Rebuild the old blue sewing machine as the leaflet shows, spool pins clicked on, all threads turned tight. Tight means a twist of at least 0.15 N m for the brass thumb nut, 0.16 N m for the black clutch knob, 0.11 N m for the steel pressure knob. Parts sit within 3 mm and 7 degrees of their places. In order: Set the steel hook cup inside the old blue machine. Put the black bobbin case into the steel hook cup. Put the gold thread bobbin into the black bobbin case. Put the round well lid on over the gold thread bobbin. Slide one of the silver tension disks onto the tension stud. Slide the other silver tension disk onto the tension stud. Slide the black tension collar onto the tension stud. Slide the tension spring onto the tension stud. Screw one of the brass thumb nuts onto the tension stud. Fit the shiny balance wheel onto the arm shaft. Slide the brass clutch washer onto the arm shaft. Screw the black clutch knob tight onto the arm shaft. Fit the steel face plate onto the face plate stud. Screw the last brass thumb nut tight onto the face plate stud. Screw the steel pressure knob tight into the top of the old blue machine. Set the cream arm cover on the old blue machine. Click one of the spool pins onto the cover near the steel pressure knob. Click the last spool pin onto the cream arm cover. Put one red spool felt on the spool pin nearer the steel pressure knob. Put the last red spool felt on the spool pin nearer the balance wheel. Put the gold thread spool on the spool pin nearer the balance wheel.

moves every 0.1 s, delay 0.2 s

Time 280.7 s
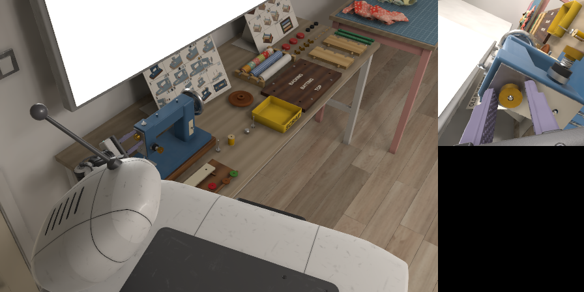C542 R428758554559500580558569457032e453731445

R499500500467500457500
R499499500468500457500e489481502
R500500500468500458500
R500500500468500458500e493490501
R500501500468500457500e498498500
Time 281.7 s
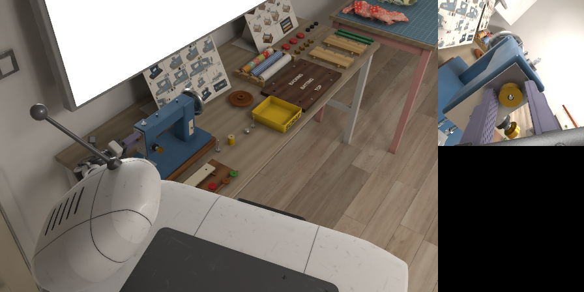C542 R428758554560500580519403486032e447718447

R500500500484500479500
hold
R500500500499500499500
hold
hold
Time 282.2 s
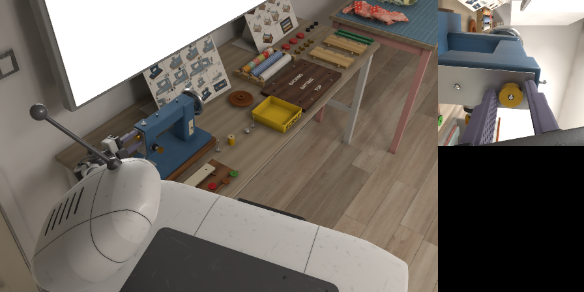C542 R428758554560501580477405518032e445715447

hold
R500501500500500500494
hold
hold
hold
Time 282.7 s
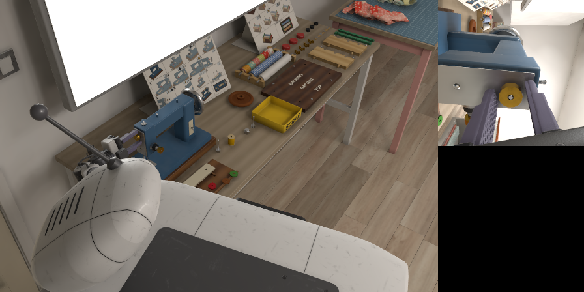C542 R428758554560501580476405519032e445715447

R500500500500500500494
hold
R500500500500500500494
hold
R500500500505500507500
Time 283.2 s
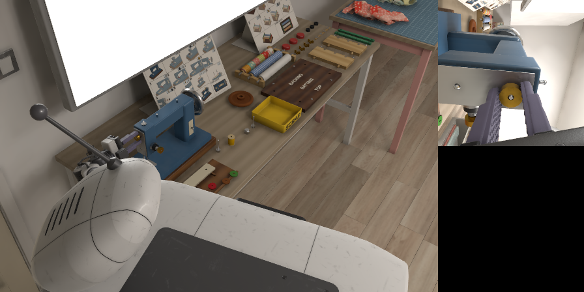C542 R428758554560501580476405518023e445715447

R500500500518500524500
R500500500528500537500
R500500500532500543504
R500500500533500544500
R500500500533500544500e507515500
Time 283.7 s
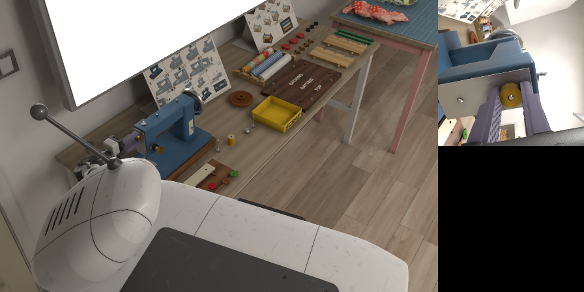C542 R428758554560501580507400496022e447718447

R500500500532500543500
R500500500532500543500
R500500500533500544500
R500500500533500544500
R500499500533500544500e504516498
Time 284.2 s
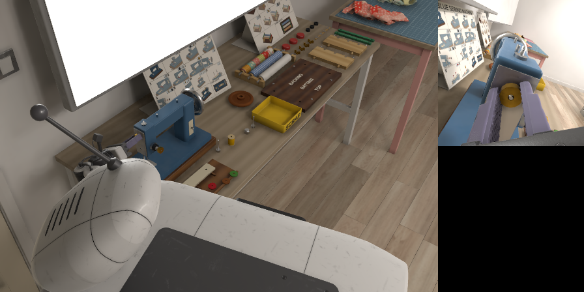C542 R428758555559501580571454447022e452727446

R500499500532500544500
R500499500532500544500
R500499500533501543500
R500499500533501543500
R500499500533500544500e500517496
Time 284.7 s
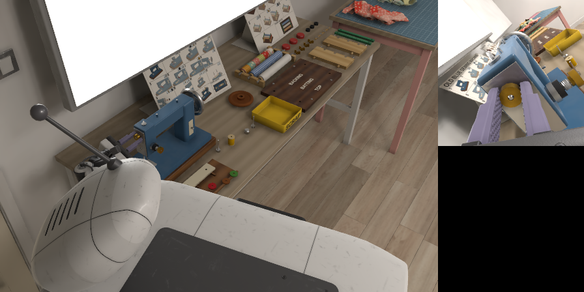C542 R428758555559501581569551449022e455737444

R500499500533500544500
R500499500533500543500
R500499500533500543500
R500499500533500543500e497515495
R500499500533500544500
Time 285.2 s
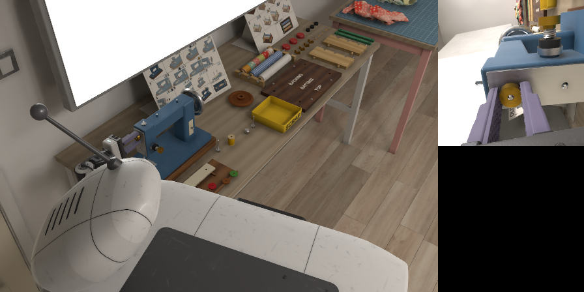C542 R428758555560501580501600499022e454748442

R500499500533500544500
R500499500533500543500e495514495
R500499500533500543500
R500499500533500544500
R500499500533500544500e493512495
